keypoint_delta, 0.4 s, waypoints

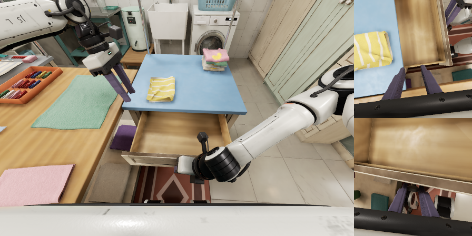R 17 520 130, -33 93 17, 94 35 -5, 32. L -191 314 363, 24 97 -8, -5 -7 -100, 44. Base. Head 0 52. Camera 1230, 0 79 61, 100 0 0

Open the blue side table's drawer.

R500500490530513491469491494 L500500500
